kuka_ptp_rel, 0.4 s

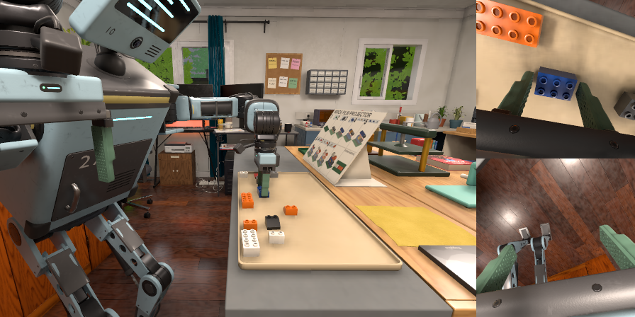R joints 151 65 -96 122 -68 100 -121, 404 -299 1002, -1 0 -100, 0 -100 0, 110. L joints 126 49 -100 112 91 -83 91, 481 226 829, -2 -1 -100, -47 88 0, 57. Torso joints 334. Base. Camera 689 -438 1097, -39 89 -24, 91 41 1

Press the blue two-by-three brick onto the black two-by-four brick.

R: PTP_REL {A1 -0.13, A2 -0.01, A3 -0.08, A4 0.02, A5 -0.10, A6 -0.11, A7 -0.01}
L: PTP_REL {A1 2.05, A2 0.07, A3 0.23, A4 0.15, A5 1.87, A6 -1.22, A7 -3.60}
L: GRIP(45.4)
SET_torso({t1 0.9})
